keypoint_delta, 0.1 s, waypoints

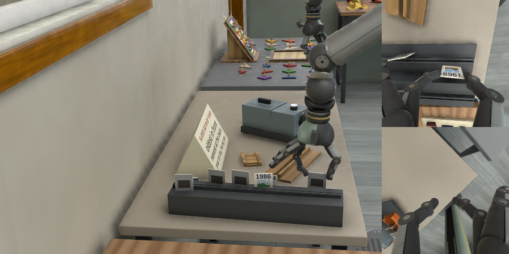R 486 510 2255, 0 100 0, 83 0 56, 27, tips 0 -23 145, 23 99 132, 0 21 147, -23 103 129. L 289 615 1310, -7 100 2, 94 7 -33, 43, tips 0 46 145, 23 -103 128, 0 -16 146, -23 -103 128. Base. Camera 702, -2 34 94, 100 6 0

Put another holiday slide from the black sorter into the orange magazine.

R500501502496499496504499501t500500500i500502498m500501500r500500500 L508450562486498494522502501t500493500i500500500m500508497r500500500 B501500500
